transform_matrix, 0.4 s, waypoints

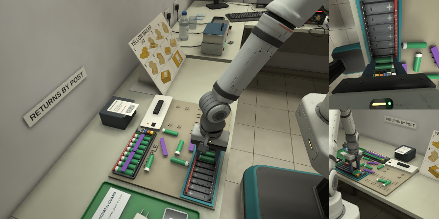R 502 207 795, 0 0 -100, 99 -11 0, 50. Base. Camera 515 664 1408, 20 -72 -66, -97 -23 -5
matrix: 0.108 0.994 0.001 0.502 0.994 -0.108 0.001 0.207 0.001 0.001 -1.000 0.795; gripper: 0.050
base: 0.000 0.000 0.000

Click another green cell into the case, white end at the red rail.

matrix: 0.160 0.987 -0.001 0.509 0.987 -0.160 -0.001 0.209 -0.001 -0.001 -1.000 0.808
